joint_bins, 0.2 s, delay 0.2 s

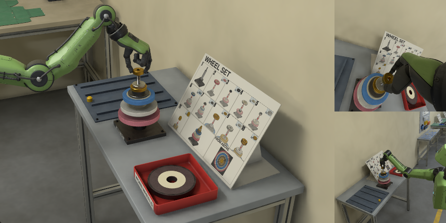R joints 64 32 67 -99 23, 640 -489 240, 0 -1 -100, 68 -74 1, 20, tips 15 22 124, 15 69 125, 6 45 63, -10 43 56. Torso joints 628. Base. Camera -304 -1609 930, 60 62 -50, 73 -69 2

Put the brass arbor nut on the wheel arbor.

127 128 128 129 130 13 128 128 128 128 128 128 128 128 128 128 128 128 128 128 128 128
